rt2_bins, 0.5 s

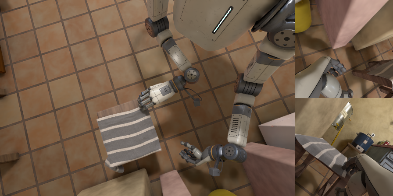R 369 5 294, 52 -26 -81, 73 -36 58, 50, tips 15 15 124, 21 79 125, 4 79 125, -12 80 122, -27 82 109. L 433 249 242, 13 -82 -57, -58 -52 63, 50, tips 15 -14 125, 21 -80 126, 4 -80 125, -12 -80 122, -27 -82 109. Camera 431 51 977, -12 -10 -99, -60 80 -1

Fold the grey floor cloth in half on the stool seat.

0 128 128 128 128 128 128 127 128 128 128 128 129 129 128 128 128 128 128 128 128 128 128 128 128 128 128 128 128 119 128 128 128 128 128 128 128 128 128 128 128 128 128 128 128
